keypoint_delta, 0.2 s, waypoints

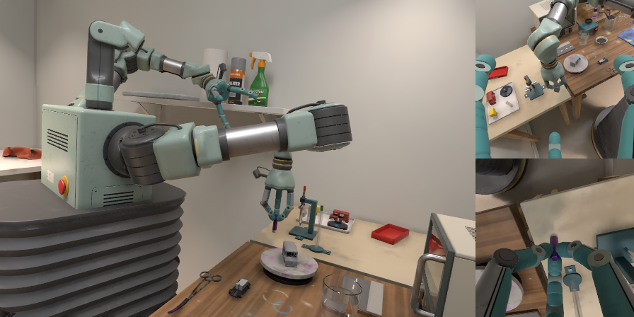R 147 294 907, 0 100 0, 94 0 34, 5, tips 0 -11 145, 9 5 146, -9 5 146. L -14 -22 1042, 59 49 -64, -58 -29 -76, 142, tips 0 82 147, 71 -41 147, -71 -41 147. Base. Camera 370, 1 14 99, 100 -9 0

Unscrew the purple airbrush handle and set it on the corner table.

R500521501504501501495501497t500511494i484491489m515491490 L500500500500500500500500500 B500499500
